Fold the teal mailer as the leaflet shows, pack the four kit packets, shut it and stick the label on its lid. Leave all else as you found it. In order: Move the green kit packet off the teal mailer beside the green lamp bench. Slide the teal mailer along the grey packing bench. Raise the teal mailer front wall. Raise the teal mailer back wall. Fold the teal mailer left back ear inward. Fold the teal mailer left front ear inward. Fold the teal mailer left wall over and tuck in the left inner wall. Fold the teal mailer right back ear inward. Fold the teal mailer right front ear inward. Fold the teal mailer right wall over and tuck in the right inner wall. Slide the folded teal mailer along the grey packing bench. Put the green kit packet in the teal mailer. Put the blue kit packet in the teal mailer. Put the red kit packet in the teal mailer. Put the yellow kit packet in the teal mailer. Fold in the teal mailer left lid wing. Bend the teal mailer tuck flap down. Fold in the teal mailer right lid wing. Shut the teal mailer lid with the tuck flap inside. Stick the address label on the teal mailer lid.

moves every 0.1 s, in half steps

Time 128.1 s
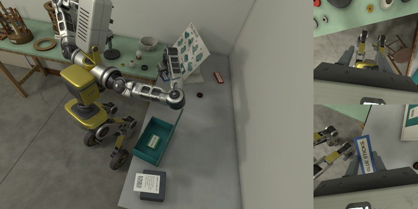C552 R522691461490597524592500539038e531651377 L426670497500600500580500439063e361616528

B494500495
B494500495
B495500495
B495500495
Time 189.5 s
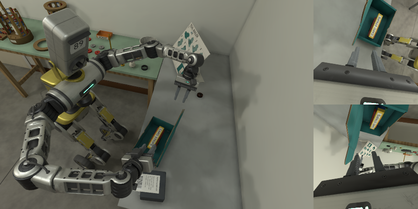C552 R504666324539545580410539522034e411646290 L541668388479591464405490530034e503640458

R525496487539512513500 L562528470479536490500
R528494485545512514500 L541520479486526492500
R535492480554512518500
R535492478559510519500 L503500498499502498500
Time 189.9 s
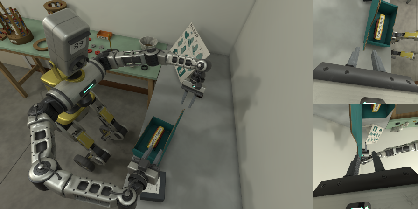C552 R511665320543518588410515540034e417654291 L548672385476588460411496544034e503643445

R535492478559508519500
R527496483542504514500
R512498493518500505500
hold
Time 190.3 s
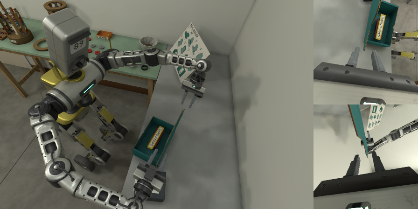C552 R515664317544499590410497544034e424662294 L548672385477588460410497544034e503643445

hold
R510502520 L494524490
R521500541497500499500 L487546480498502501500
R525500551 L487556475
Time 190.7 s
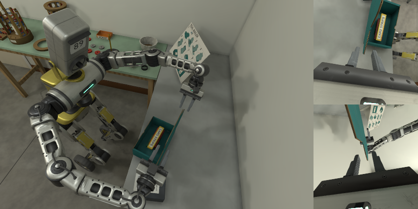C552 R518664323544500590410498544034e425662295 L547678382476588459411496545034e504646447

R521500544 L487550475
R513500527 L490530485
R504500510
L500500500
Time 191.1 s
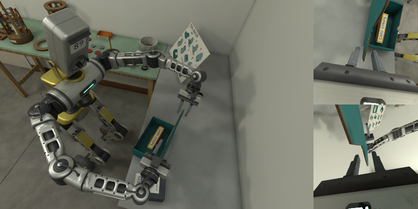C552 R520664328544500590410498544034e426661296 L545684379476588459411496545034e505650448

hold
R500500500500500500466 L500500500500500500466
hold
hold
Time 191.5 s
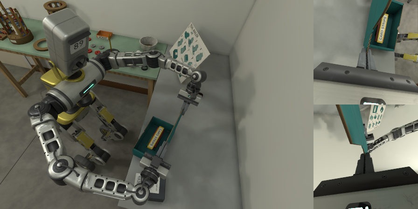C552 R520664328544500590410498544002e426661296 L545684379476588459411496545002e505650448

hold
hold
hold
R494500502487500475500
R486502504476500451500e483500487
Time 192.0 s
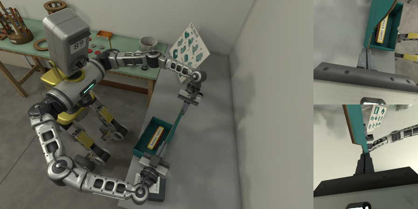C552 R519664328544500590411512543002e426662295 L545684379476588459411497545002e505650449

R483504506471500440500
R483506506470500438500
R484510505469500437500 L501500502
R485512507469500437500
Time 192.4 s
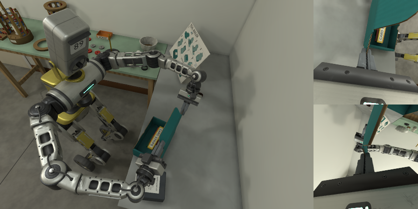C552 R516665330544500590428559536002e421664292 L545684379476588459411497545002e505650449

R487514506469500437500
R488516503469500439500
R489518502469500439500
R492520503469500437500
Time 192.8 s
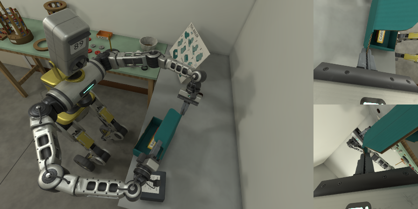C552 R513668331544500590464591518002e418668291 L545684379476588459411497545002e505650449

R494522502469500437500
R496522500469500439500e494514499
R499522498469500439500
R501522497469500439500
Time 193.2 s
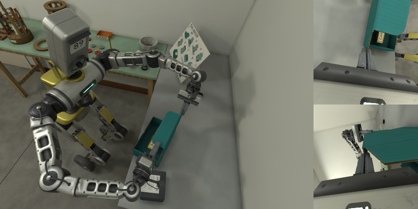C552 R513672331544500590510599495002e417673291 L545684379476588459411497545002e505649449

R502522496469500439500
R506522494469500439500
R508522495469500439500
R508518495474500448500
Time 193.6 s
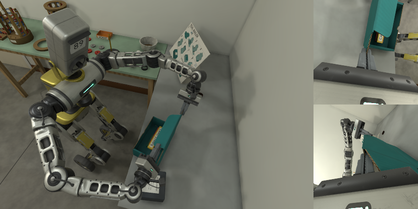C552 R514676330544500590553581474002e418677292 L545684379476588459411497545002e505650449

R501504497497500499500
R492490503525500555500
R490482504537500581500
R494478502539500584500e489468490
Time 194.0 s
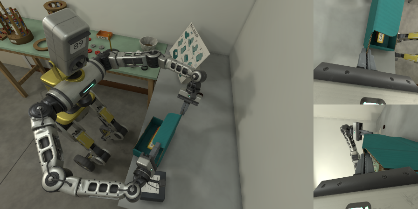C552 R513673331544500590518598491002e417676291 L545684379476588459411497545002e505650449

R497478499539500584500e496466493
R501478497538500578500e498468497
R501486497524500549500
R501496497509500518500
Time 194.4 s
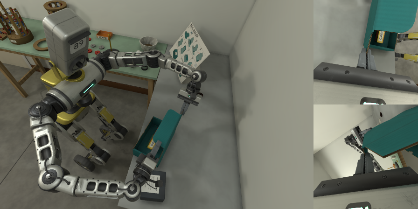C552 R513669331544500590474596513002e417670291 L545684379476588459411497545002e505649449

hold
hold
R499502498499500503528
hold
R499502498500500500500
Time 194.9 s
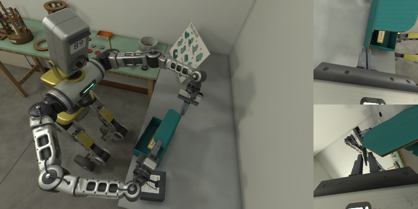C552 R513670331544501590473595513029e417669291 L545684379476588459411497545002e505650449

hold
R490498480496500498500
R471496443489500493500
R466494432476498484500
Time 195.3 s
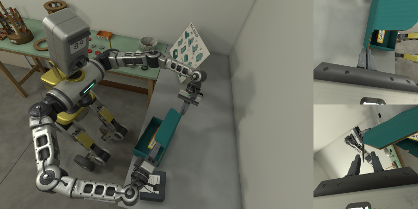C552 R510669325544503590476597509030e415669289 L545684379476588459411497545002e505649448

R479494459462494474500
R490492485452490469500
R495492492448488467500
R495492489450486466500
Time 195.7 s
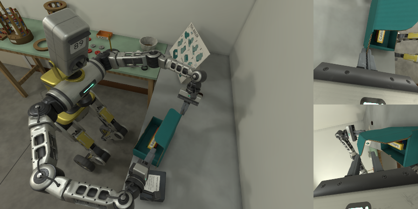C552 R507668319542523588498597475030e415662289 L545684379476588459411497545002e505649448

R495492489451484467500
R498494489452480469500
R500496488451476472500
R501498487451474472500
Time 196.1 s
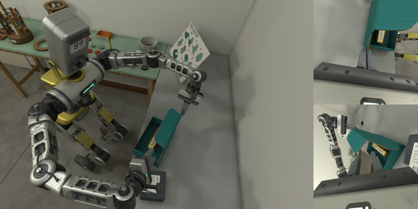C552 R506666316537546581526578443030e418656291 L545684379476588459411497545002e505649448

R502500489454472472500
R506502487455468474500
R508506486454466477500
R510508486456464478500
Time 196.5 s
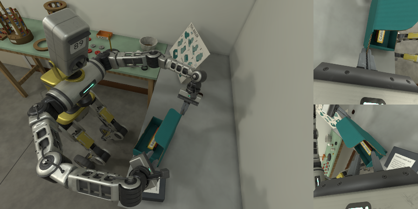C552 R507667313530566569555547431030e424650296 L545684379476588459411497545002e505649448

R512510485457462480500
R513512487459458481500
R511516488460456482500
R511528495463460486500
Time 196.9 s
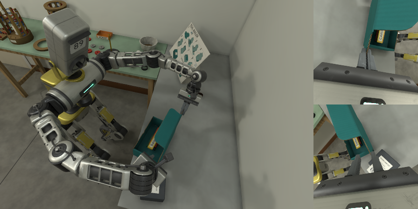C552 R510670310522582554580517442030e433645304 L545684379476588459411497545002e505649448

R514544508469466489500
R515558516480476494500
R513562525e498516494
R509548522
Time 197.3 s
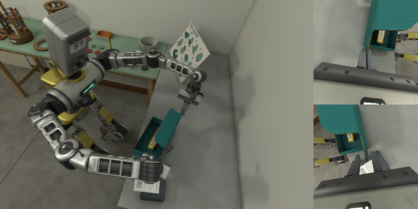C552 R513681313517588543590504456030e435647305 L545684379476588459411496545002e505650448

R505520511500500500500
hold
hold
hold
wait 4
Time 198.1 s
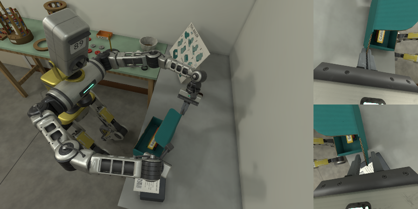C552 R514684315517589543590504456030e434648305 L545684379476588459411497545002e505650448

R500500500500500500470
hold
hold
hold
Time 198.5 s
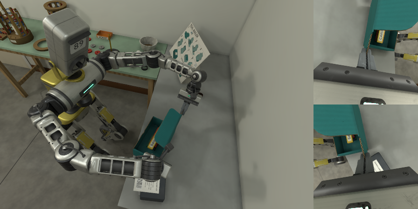C552 R514684315517589543590504456002e434648305 L545684379476588459411496545002e505650448

hold
hold
R493500504498516497500 L494500502501484497500
R485500507497532495500 L487500506498468494500
R481500512497542492500 L479500508497458492500
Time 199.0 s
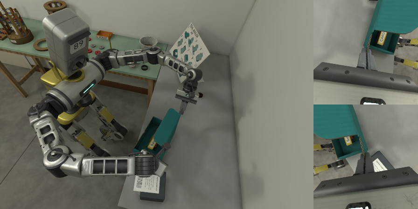C552 R512684316527589538582500442002e428647299 L543684380486588455405500530002e505649456

R482502513497546492500 L478502507497452492500e492484576
R480502517499552491500 L475502506496448493500
R480502517499556491500 L473502505496444493500
R486504519501558490500 L475504502494442494500
